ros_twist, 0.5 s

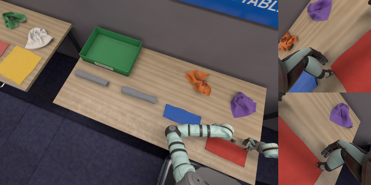R 407 -144 37, -40 0 -92, 92 1 -40, 26, tips 13 20 104, 18 59 106, 3 58 105. L 411 78 38, -40 -1 -92, -92 0 40, 26, tips 13 -20 105, 18 -59 105, 3 -58 105. Base. Camera 128 501 1122, 32 13 -94, 38 -92 0

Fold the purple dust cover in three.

right_twist: {linear: {x: 0.008, y: 0.000, z: 0.060}, angular: {x: -0.01, y: -0.28, z: 0.00}}
right_gripper: {position: 0.026}
right_thumb: {thumb_x: 0.000, thumb_y: 0.000, thumb_z: 0.000}
right_index: {index_x: 0.000, index_y: 0.000, index_z: 0.000}
right_middle: {middle_x: 0.000, middle_y: 0.000, middle_z: 0.000}
left_twist: {linear: {x: 0.007, y: 0.000, z: 0.060}, angular: {x: -0.01, y: -0.27, z: 0.00}}
left_gripper: {position: 0.026}
left_thumb: {thumb_x: 0.000, thumb_y: 0.000, thumb_z: 0.000}
left_index: {index_x: 0.000, index_y: 0.000, index_z: 0.000}
left_middle: {middle_x: 0.000, middle_y: 0.000, middle_z: 0.000}
cmd_vel: {linear: {x: 0.000, y: 0.000}, angular: {z: 0.000}}
